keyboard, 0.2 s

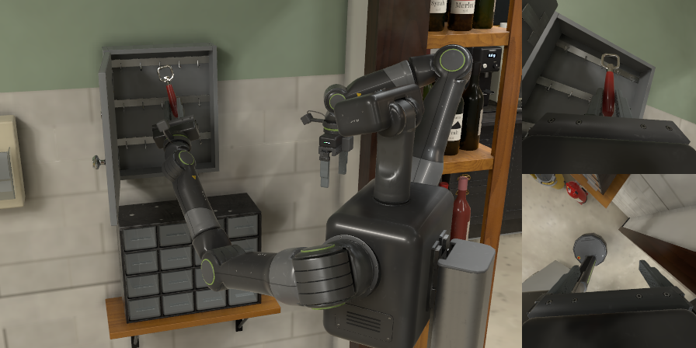R 194 573 1620, 0 100 0, 48 0 88, 110. L -230 393 1674, -15 -54 83, 97 -25 0, 22. Camera 1962, 0 33 94, 100 0 0

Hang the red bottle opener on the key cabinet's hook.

L> x21
